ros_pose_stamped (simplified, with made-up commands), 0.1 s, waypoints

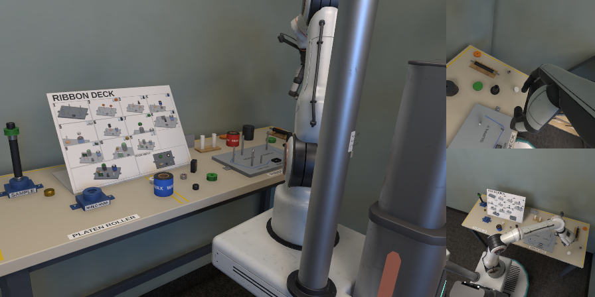R 418 -503 220, 13 17 -98, -16 -97 -19, 28, tips 23 32 154, 23 101 156, 9 62 105, -14 57 93, -30 56 84. Base. Camera -291 641 450, 66 -68 -32, -70 -71 5
pose: {position: {x: 0.4184, y: -0.5033, z: 0.2199}, orientation: {x: -0.990, y: 0.086, z: -0.060, w: 0.090}}
gripper: {position: 0.0277}
thumb: {thumb_x: 0.0230, thumb_y: 0.0322, thumb_z: 0.1541}
index: {index_x: 0.0235, index_y: 0.1008, index_z: 0.1564}
middle: {middle_x: 0.0087, middle_y: 0.0617, middle_z: 0.1048}
ring: {ring_x: -0.0140, ring_y: 0.0567, ring_z: 0.0934}
little: {little_x: -0.0305, little_y: 0.0559, little_z: 0.0841}
base: {forward: 0.0000, left: 0.0000, turn_left: 0.000}

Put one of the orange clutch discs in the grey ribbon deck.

pose: {position: {x: 0.4367, y: -0.5092, z: 0.2124}, orientation: {x: -0.993, y: 0.044, z: -0.056, w: 0.098}}
thumb: {thumb_x: 0.0231, thumb_y: 0.0320, thumb_z: 0.1541}
index: {index_x: 0.0230, index_y: 0.1005, index_z: 0.1567}
middle: {middle_x: 0.0087, middle_y: 0.0611, middle_z: 0.1053}
ring: {ring_x: -0.0141, ring_y: 0.0570, ring_z: 0.0938}
little: {little_x: -0.0302, little_y: 0.0556, little_z: 0.0848}
